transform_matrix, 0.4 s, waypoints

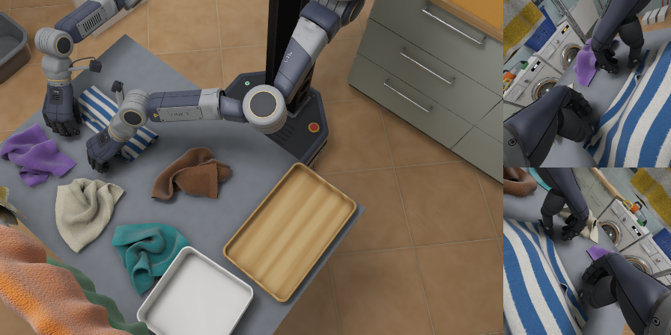R 621 -236 19, 4 3 -100, 87 50 5, 18, tips 15 31 125, 21 64 125, 4 63 126, -12 64 122, -27 66 109. L 632 -97 19, 4 -2 -100, -86 51 -4, 19, tips 15 -30 124, 21 -64 125, 4 -63 125, -13 -64 122, -28 -66 109. Base. Camera 766 494 1099, -30 -23 -93, -61 79 0
right matrix: -0.498 0.866 0.040 0.621 0.867 0.497 0.027 -0.236 0.003 0.048 -0.999 0.019; gripper: 0.018; thumb: 0.015 0.031 0.125; index: 0.021 0.064 0.125; middle: 0.004 0.063 0.126; ring: -0.012 0.064 0.122; little: -0.027 0.066 0.109
left matrix: -0.508 -0.860 0.040 0.632 -0.861 0.508 -0.018 -0.097 -0.005 -0.044 -0.999 0.019; gripper: 0.019; thumb: 0.015 -0.030 0.124; index: 0.021 -0.064 0.125; middle: 0.004 -0.063 0.125; ring: -0.013 -0.064 0.122; little: -0.028 -0.066 0.109
base: 0.000 0.000 0.000

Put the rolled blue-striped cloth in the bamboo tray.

right matrix: -0.484 0.870 0.093 0.643 0.875 0.482 0.048 -0.236 -0.003 0.105 -0.995 0.026; thumb: 0.015 0.030 0.125; index: 0.021 0.064 0.126
left matrix: -0.493 -0.865 0.090 0.653 -0.870 0.491 -0.047 -0.098 -0.003 -0.101 -0.995 0.026; thumb: 0.015 -0.029 0.124; index: 0.021 -0.063 0.126; middle: 0.004 -0.064 0.125; ring: -0.013 -0.063 0.122; little: -0.028 -0.065 0.109
